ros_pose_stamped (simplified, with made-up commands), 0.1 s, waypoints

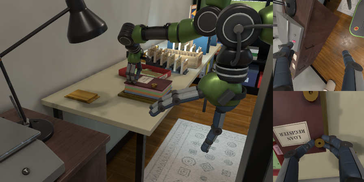R 386 -407 891, 0 0 -100, 43 90 0, 17, tips 0 -17 145, 12 17 146, -12 19 146. L 233 219 1014, 59 -1 -81, -81 0 -59, 126, tips 0 75 145, 12 -74 147, -12 -74 147. Base. Camera 306 674 1286, 6 -92 -39, -100 -8 3
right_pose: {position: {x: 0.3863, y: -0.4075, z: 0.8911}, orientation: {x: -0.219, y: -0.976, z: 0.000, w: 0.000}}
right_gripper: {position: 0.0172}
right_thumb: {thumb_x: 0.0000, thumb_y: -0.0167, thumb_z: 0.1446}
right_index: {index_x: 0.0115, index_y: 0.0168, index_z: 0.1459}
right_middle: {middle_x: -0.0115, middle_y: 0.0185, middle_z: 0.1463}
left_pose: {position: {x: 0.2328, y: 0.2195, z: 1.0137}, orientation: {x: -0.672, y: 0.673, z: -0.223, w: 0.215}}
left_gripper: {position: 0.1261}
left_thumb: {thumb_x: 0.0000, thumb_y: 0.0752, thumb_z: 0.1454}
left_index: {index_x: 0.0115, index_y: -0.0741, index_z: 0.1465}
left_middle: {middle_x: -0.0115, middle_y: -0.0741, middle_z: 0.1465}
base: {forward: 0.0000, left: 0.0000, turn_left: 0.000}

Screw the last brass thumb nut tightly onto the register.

right_pose: {position: {x: 0.3869, y: -0.4086, z: 0.8914}, orientation: {x: -0.403, y: -0.915, z: -0.001, w: 0.002}}
right_gripper: {position: 0.0024}
right_thumb: {thumb_x: 0.0000, thumb_y: -0.0084, thumb_z: 0.1415}
right_index: {index_x: 0.0115, index_y: 0.0105, index_z: 0.1442}
right_middle: {middle_x: -0.0115, middle_y: 0.0105, middle_z: 0.1436}
left_pose: {position: {x: 0.2327, y: 0.2193, z: 1.0141}, orientation: {x: -0.670, y: 0.673, z: -0.223, w: 0.221}}
base: {forward: 0.0001, left: -0.0007, turn_left: 0.000}
